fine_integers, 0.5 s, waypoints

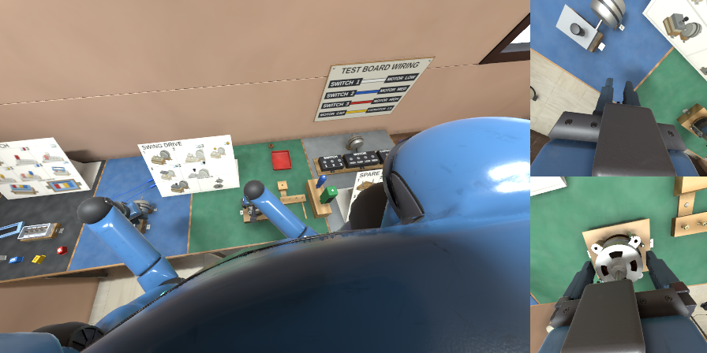R 379 -99 942, 13 -3 -99, -26 -97 0, 94. L 461 354 1048, 20 5 -98, 21 -98 0, 22. Base. Camera 91 -25 1740, 45 -19 -87, -39 -92 0
37852,-9904,94202,30907,-4041,2114,9400,46125,35430,104813,-30819,-3289,-3254,2151,0,0,0

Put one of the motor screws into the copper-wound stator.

37857,-9902,97989,30903,-4047,2114,9400,46106,35423,104842,-30817,-3288,-3260,2151,1,7,0
